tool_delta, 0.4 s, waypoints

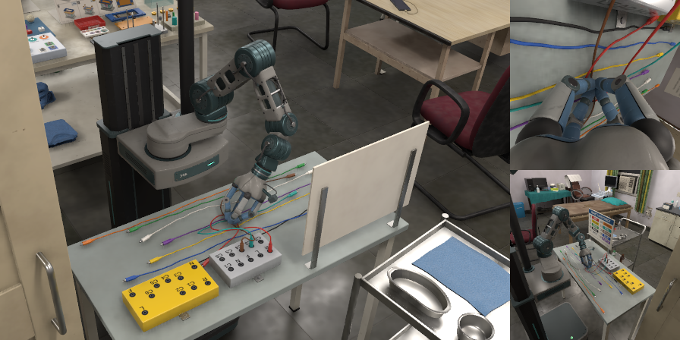R -10 1267 1447, -48 81 -34, -87 -42 24, 2, tips 0 -10 158, 11 0 159, 0 11 158, -11 0 159. Base. Camera 1289, 3 60 80, 100 -5 0

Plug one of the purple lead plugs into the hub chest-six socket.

R476476478500500500498t500533476i455500461m500456462r545500461 B500500500
